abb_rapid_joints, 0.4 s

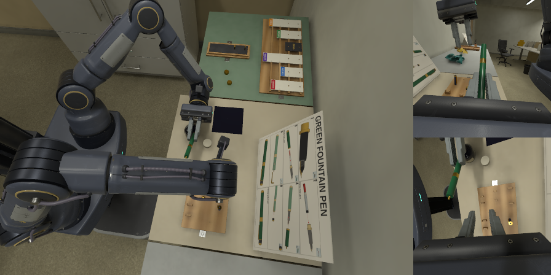R joints -37 53 -36 67 26 83 99, 516 -7 218, -24 27 -93, 97 -3 -25, 27. L joints 27 52 3 97 57 84 29, 452 130 165, 0 -100 1, -100 0 0, 13. Torso joints 528. Base. Camera 575 -185 895, -9 40 -91, 99 14 -4
T_ROB_R: MoveAbsJ [-37.3,52.8,-35.5,66.7,26.4,82.9,99.2], vmax, fine, tool0;
T_ROB_R: g_MoveTo 27.0;
T_ROB_L: MoveAbsJ [27.3,51.5,3.3,96.8,57.4,83.6,29.4], vmax, fine, tool0;
T_ROB_L: g_MoveTo 12.5;
Set_torso [528.3];
Set_base [0.0,0.0,0.0];

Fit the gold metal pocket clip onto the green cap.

T_ROB_R: MoveAbsJ [-34.3,55.5,-34.2,68.1,15.3,70.9,73.4], vmax, fine, tool0;
T_ROB_L: g_MoveTo 8.0;
Set_base [0.0,-0.2,0.0];
